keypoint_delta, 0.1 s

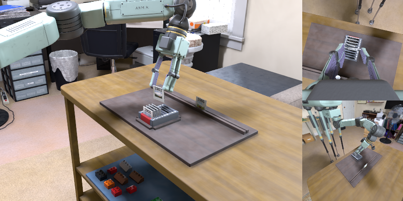R 32 366 922, -29 88 -39, -77 3 63, 46. Camera 491, 0 42 91, 100 0 0

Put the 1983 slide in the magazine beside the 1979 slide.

R503507496486491491503499495
